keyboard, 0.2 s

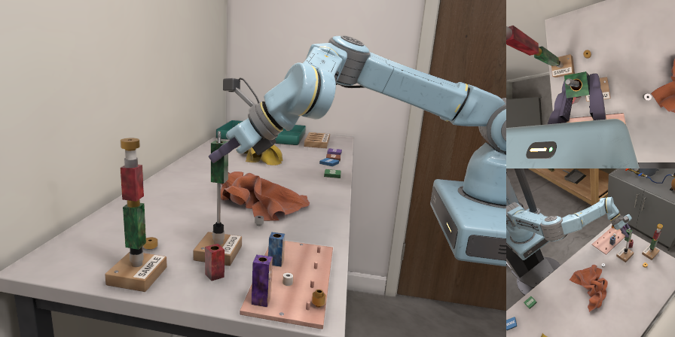R -53 196 752, -76 62 18, 24 1 97, 24. Base. Camera 399, 1 29 96, 100 -3 0

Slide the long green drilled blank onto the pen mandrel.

> f37 x24
